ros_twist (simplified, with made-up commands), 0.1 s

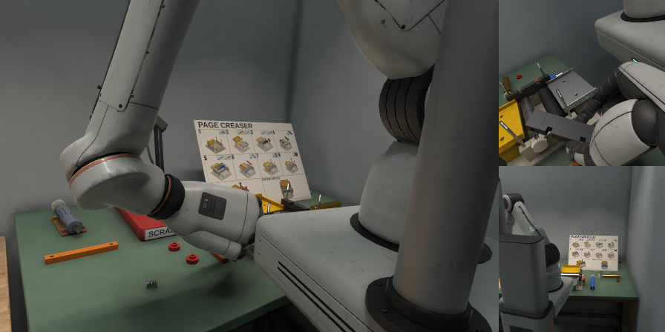R 323 148 93, 64 -44 -62, -56 -83 1, 13, tips 21 43 176, 22 90 177, 9 64 89, -15 60 80, -31 59 72. Base. Camera -191 395 335, 87 -45 -20, -44 -89 8

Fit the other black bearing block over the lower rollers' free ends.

twist: {linear: {x: -0.060, y: 0.097, z: 0.027}, angular: {x: 0.16, y: 0.23, z: -0.61}}
gripper: {position: 0.000}
thumb: {thumb_x: 0.000, thumb_y: 0.000, thumb_z: 0.000}
index: {index_x: 0.000, index_y: 0.000, index_z: 0.000}
middle: {middle_x: 0.000, middle_y: 0.000, middle_z: 0.000}
ring: {ring_x: 0.000, ring_y: 0.000, ring_z: 0.000}
little: {little_x: 0.000, little_y: 0.000, little_z: 0.000}
cmd_vel: {linear: {x: 0.000, y: 0.000}, angular: {z: 0.00}}
